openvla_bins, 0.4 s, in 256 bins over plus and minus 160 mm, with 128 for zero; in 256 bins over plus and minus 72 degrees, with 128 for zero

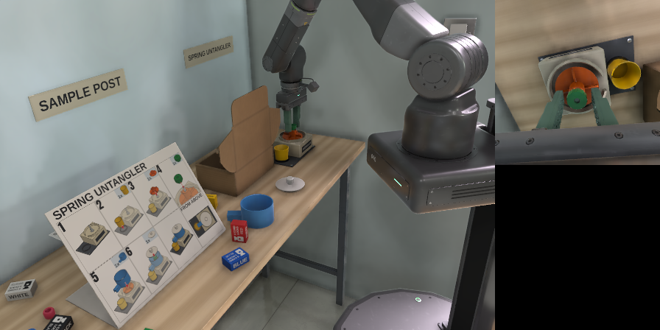R 149 -130 1340, 7 90 44, -64 38 -67, 37. Base. Camera 1321, -7 -90 -44

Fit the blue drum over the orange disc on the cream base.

128 99 113 131 129 132 86 128 128 128
